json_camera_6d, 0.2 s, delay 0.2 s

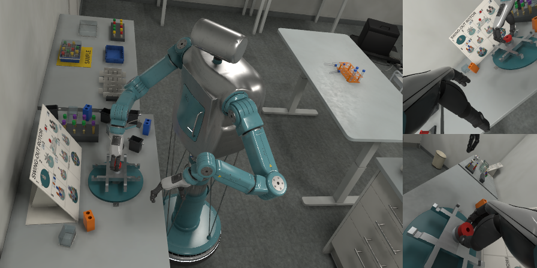R -361 126 1646, -18 74 64, -3 65 -76, 28, tips 16 26 124, 21 70 125, 4 68 125. L -123 238 1441, -18 74 64, 97 3 23, 96, tips 15 10 124, 21 -102 125, 4 -103 125. Base. Camera 1329, 18 -75 -64
{"right": {"position": [-0.361, 0.126, 1.646], "rotation": [0.984, 0.153, 0.093, -0.030, 0.650, -0.760], "gripper": 0.028, "thumb": [0.016, 0.026, 0.124], "index": [0.021, 0.070, 0.125], "middle": [0.004, 0.068, 0.125]}, "left": {"position": [-0.123, 0.238, 1.441], "rotation": [-0.151, -0.667, 0.730, 0.972, 0.035, 0.233], "gripper": 0.096, "thumb": [0.015, 0.010, 0.124], "index": [0.021, -0.102, 0.125], "middle": [0.004, -0.103, 0.125]}, "base": [0.000, 0.000, 0.000]}

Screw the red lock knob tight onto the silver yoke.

{"right": {"position": [-0.361, 0.127, 1.647], "rotation": [0.682, 0.562, -0.467, -0.710, 0.357, -0.607], "gripper": 0.013, "thumb": [0.019, 0.052, 0.116], "index": [0.020, 0.051, 0.119], "middle": [0.005, 0.062, 0.123]}, "left": {"position": [-0.123, 0.238, 1.441], "rotation": [-0.151, -0.667, 0.730, 0.972, 0.034, 0.233], "gripper": 0.096, "thumb": [0.015, 0.010, 0.124], "index": [0.021, -0.102, 0.125], "middle": [0.004, -0.104, 0.125]}, "base": [0.000, 0.000, 0.000]}
